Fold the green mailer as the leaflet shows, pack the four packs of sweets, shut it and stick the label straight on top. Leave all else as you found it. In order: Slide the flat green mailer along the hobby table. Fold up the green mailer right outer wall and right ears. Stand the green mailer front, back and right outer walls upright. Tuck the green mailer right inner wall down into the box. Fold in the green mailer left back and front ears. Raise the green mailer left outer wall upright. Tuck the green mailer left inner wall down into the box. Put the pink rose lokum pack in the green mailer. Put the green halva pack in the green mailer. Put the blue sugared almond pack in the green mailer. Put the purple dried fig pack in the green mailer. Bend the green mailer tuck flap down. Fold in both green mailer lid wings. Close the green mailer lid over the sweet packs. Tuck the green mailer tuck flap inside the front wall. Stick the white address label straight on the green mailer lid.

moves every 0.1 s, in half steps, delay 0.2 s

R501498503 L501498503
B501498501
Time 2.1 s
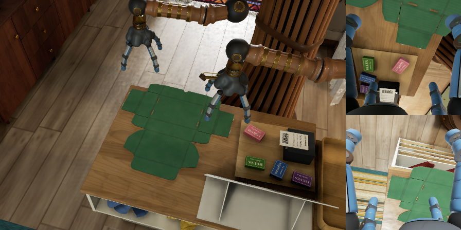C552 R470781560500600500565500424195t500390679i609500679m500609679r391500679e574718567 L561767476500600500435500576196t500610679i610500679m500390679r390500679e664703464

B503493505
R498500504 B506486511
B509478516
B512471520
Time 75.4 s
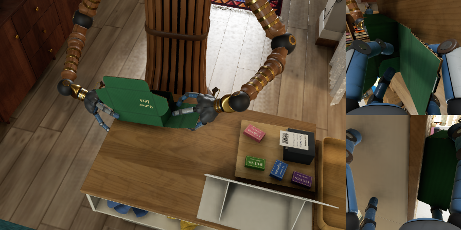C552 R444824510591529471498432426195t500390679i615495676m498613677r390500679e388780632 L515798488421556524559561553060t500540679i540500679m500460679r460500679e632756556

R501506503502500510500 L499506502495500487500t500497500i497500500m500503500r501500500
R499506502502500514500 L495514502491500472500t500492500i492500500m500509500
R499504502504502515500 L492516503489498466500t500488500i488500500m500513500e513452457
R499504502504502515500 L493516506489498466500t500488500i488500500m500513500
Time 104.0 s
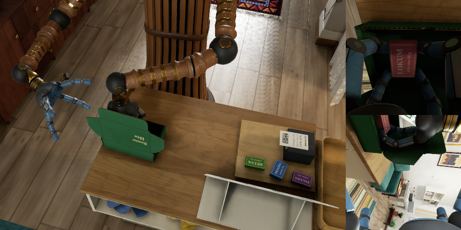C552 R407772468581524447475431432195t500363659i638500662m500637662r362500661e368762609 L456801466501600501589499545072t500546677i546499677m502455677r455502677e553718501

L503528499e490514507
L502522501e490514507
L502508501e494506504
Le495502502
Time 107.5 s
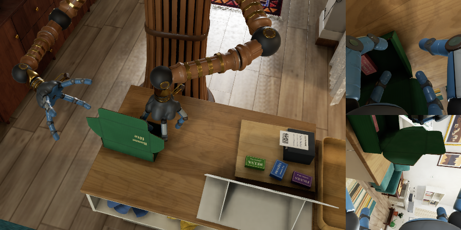C552 R407772468581524446475431432195t500363659i638500662m500637662r362500661e368762609 L504784457502600500600498498090t500555679i555500679m500445679r445500679e596706502

Re494494493 L628500463502540496500e572486526
L626498462501540498500e567488528
L626498462501538498500e560486527
L627498465502538496500e559486531
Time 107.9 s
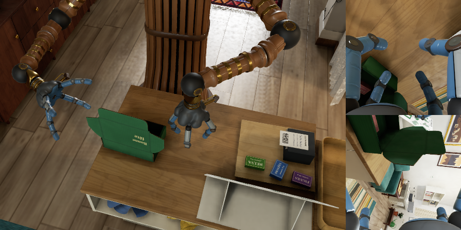C552 R407772468581525446476431432195t500363659i638500662m500637662r362500661e367761609 L531784449504600500595496468090t500555679i555500679m500445679r445500679e614703509

L625498466502540496500e552488530
L626498464501540498500e547486528
L626500464501538498500e540488524
L623500465499538497500e537492525
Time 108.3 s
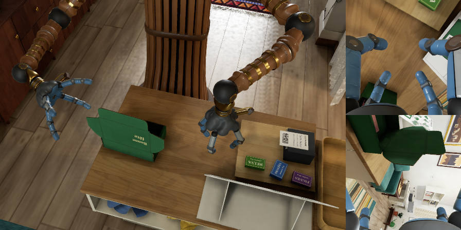C552 R407772468581524446476431432195t500363659i638500662m500637662r362500661e367761609 L559784441505600500581496441090t500555679i555500679m500445679r445500679e627699516

L613506467499536497500e528498521
L593522474499530497500e516508514
L570540481499522497500e507518510
L544556489499514497500e497526503
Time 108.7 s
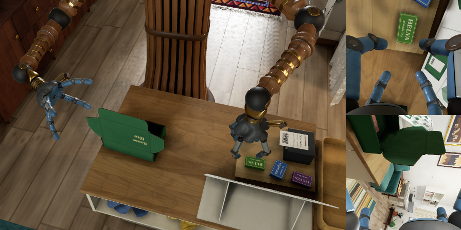C552 R407772468581524446476431432195t500363659i638500662m500637662r362500661e367761609 L584786434506600499562496422090t500555679i555500679m500445679r445500679e635698522

L525556494499508497500
L509536500
hold
L500498504
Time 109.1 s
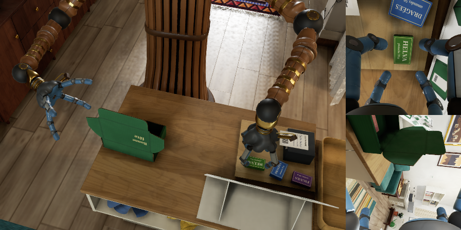C552 R407772468581525446476431432195t500363659i638500662m500637662r362500661e367761609 L591797432507600499556496417090t500555679i555500679m500445679r445500679e634704523

L501496503
hold
hold
L497498501
hold
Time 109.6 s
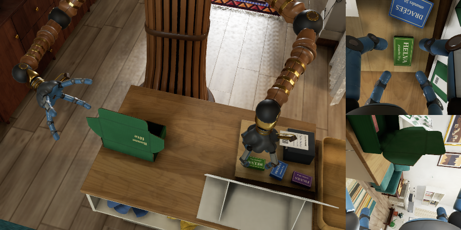C552 R407772468581524447476431432195t500363659i638500662m500637662r362500661e367761609 L591797432507600499556495417090t500555679i555500679m500445679r445500679e635704523

L497498501
hold
hold
hold
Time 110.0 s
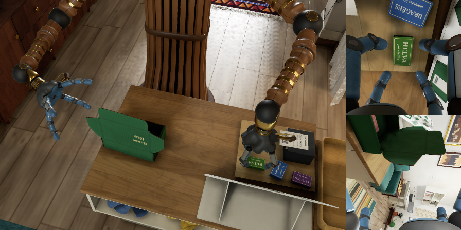C552 R407772468581524447476431432195t500363659i638500662m500637662r362500661e367761609 L590797431507600499556495418090t500555679i555500679m500445679r445500679e634704523

L501516503504502502500t500504500i504500500m500496500r496500500
L500532500507502503500
L501538498508500501500
L500534500506500501500
L499528502
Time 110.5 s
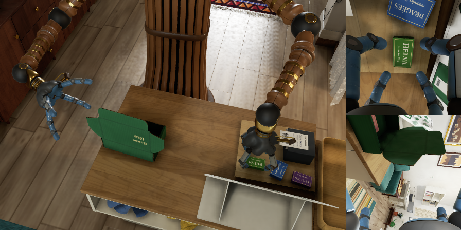C552 R407772468581525446476431432195t500363659i638500662m500637662r362500661e367761609 L590802431506600502556499417096t500558679i558500679m500442679r442500679e631707521

L499520502
L501510503
hold
L501498503
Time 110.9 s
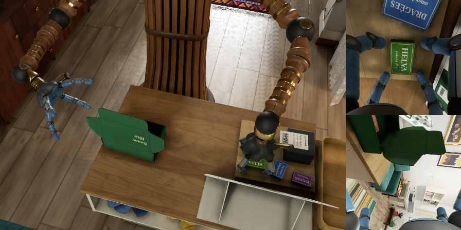C552 R407772468581525447476431432195t500363659i638500662m500637662r362500661e367761609 L590808431505600505556501417097t500559679i558500679m500442679r442500679e629710520

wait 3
Lt500495500i495500500m500505500r505500500
Lt500489500i489500500m500511500r511500500
Lt500488500i488500500m500512500r512500500
Lt500488500i488500500m500512500r512500500
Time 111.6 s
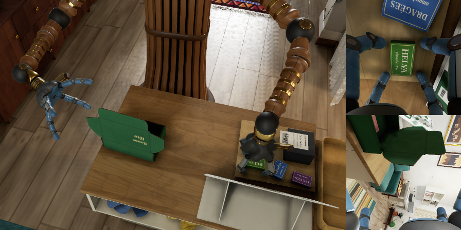C552 R407772468581524447476431432195t500363659i638500662m500637662r362500661e367761609 L590808431506600504556500417092t500556679i556500679m500444679r444500679e629710520

Lt500499500i498500500m500503500r502500500
Lt500497499i494500498m500506498r506500498
Lt500493497i489501496m499511496r511500496
Lt500490496i486501495m499513495r513499495
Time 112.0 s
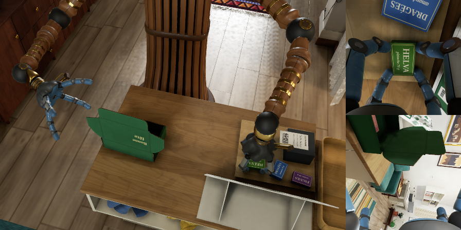C552 R407772468581524447476431432195t500363659i638500662m500637662r362500661e367761609 L590808431506600504556500417073t500546679i547499679m500454679r454500679e629710520

L499486502i489502496
L499464502r509497497e499478493
L501436503t500493498i491506497m496509497r508495498e505464494
L501414503e510458498
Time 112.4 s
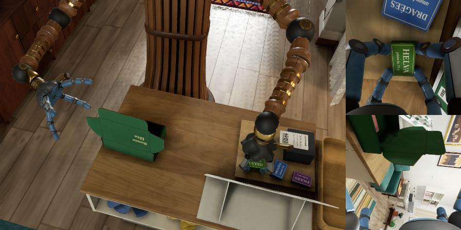C552 R407772468581525447476431432195t500363659i638500662m500637662r362500661e367761609 L590806431506600504556500417066t500543677i542497677m502458677r458503677e630708520

L483410508500494500500e503460493
L455420517500480500500e497466492
L424444527499466502500i491507497m495508497r508494497e487478485
L400474536499454502500e474500480
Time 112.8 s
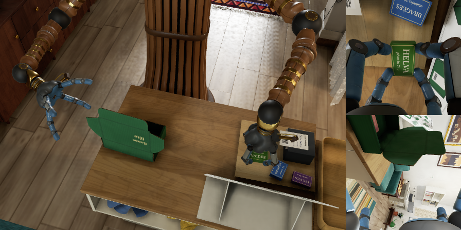C552 R408772468581524447476431432195t500363659i638500662m500637662r362500661e367761609 L588789432506600504559500419066t500543678i542497677m502458677r458502677e633699521

L385496541499448502500i491508497e463516475
L384502540497446501500e459516473
L385502541497446501500i491509497m494508497r508493497e454518471
L385500543497446501500e451518472
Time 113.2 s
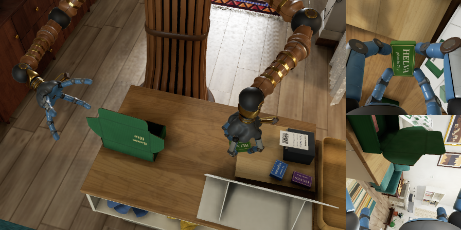C552 R407772468581524447476431432195t500363659i638500662m500637662r362500661e367761609 L565784439504600503583499445066t500544678i542498677m502458677r458502677e628700517

L385500543499446502500e444516468
L385502541499446502500t500492497i491510497m493508498r508492498e440518469
L385502541497446501500e437520470
L385502541497446503500e435524473
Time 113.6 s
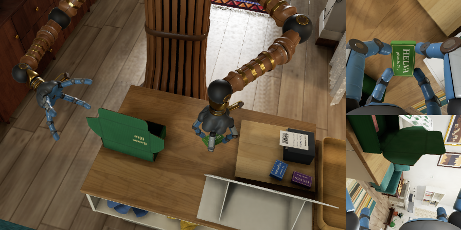C552 R407772468581524447476431432195t500363659i638500662m500637662r362500661e367761609 L540785448502600503599498483066t500544678i542498677m502458677r458502677e617703511

L385500541497448503500m492509497r508492497e429522473
L385500541497450501500e423518472
L389502538499456502500e417520474
L394502531499468502500e416518478
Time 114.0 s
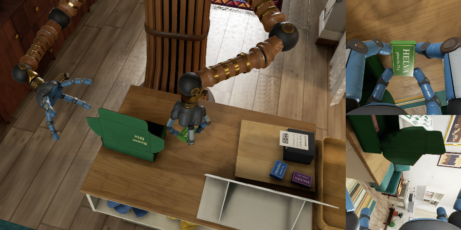C552 R407772468581524447476431432195t500363659i638500662m500637662r362500661e367761609 L514785456501600501597499524067t500543678i543498677m502457677r458502677e603707505

L402502524499482502500e417510480
L409504518499492502500m491509497r508491497e418506483
L415508514e421506486
L421514511
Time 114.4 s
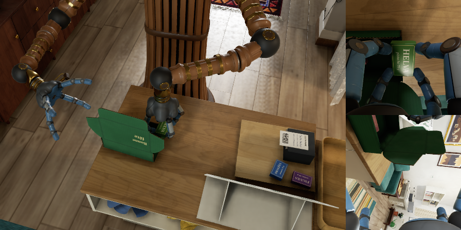C552 R407772468581524447475431432195t500363659i638500662m500637662r362500661e367761609 L491786462501600501590499544067t500543678i543498677m502457677r458502677e585709500

L441526504
L469542495
L492554490
L500558489e480528506
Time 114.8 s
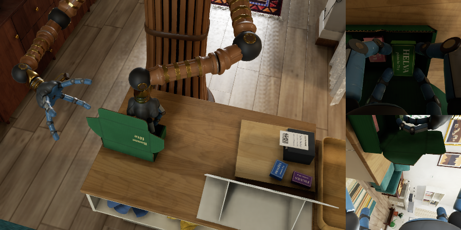C552 R407772468581524447475431432195t500363659i638500662m500637662r362500661e367761609 L475791463501600501590499544067t500543678i543498677m502457677r458502677e572712499

L501552492e484522506
L500542496e489518506
L501534498m490509497r508490497
L501528498
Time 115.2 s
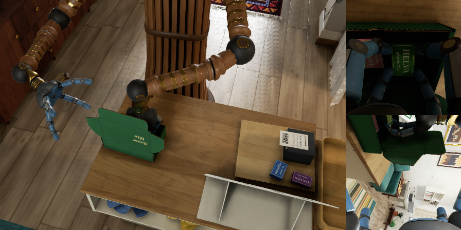C552 R407772468581524447476431432195t500363659i638500662m500637662r362500661e367761609 L474804460501600501590499544067t500543678i543498677m502457677r458502677e569717501

L502520501
L504510502
hold
hold
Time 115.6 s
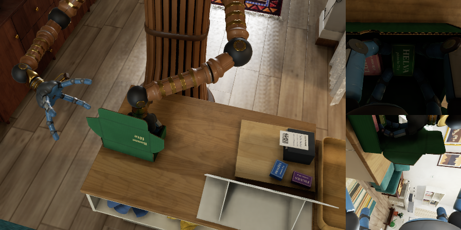C552 R407772468581524446475431432195t500363659i638500662m500637662r362500661e367761609 L474809460501600501590499544067t500543678i542498677m502457678r458501677e568720501

L502498501
hold
hold
hold
hold
